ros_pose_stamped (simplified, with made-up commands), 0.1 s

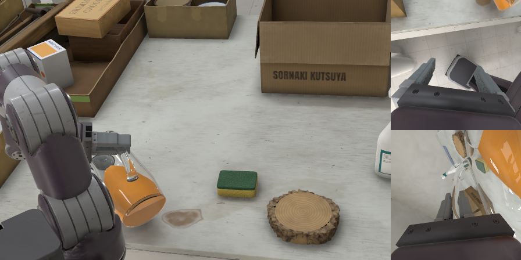R 339 -397 211, -42 -88 -21, 41 2 -91, 19. L 340 2 187, 6 -43 -90, -92 -38 12, 94. Camera -682 -26 993, 72 -39 -58, -53 -84 -10
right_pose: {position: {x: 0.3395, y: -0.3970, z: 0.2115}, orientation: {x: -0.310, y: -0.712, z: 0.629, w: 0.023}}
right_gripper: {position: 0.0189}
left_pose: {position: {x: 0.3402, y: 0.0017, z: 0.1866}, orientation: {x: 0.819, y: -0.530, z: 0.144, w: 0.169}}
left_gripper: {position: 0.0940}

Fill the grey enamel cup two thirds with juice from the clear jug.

right_pose: {position: {x: 0.3437, y: -0.3961, z: 0.2181}, orientation: {x: -0.300, y: -0.711, z: 0.635, w: 0.034}}
right_gripper: {position: 0.0109}
left_pose: {position: {x: 0.3398, y: 0.0023, z: 0.1868}, orientation: {x: 0.818, y: -0.530, z: 0.145, w: 0.169}}
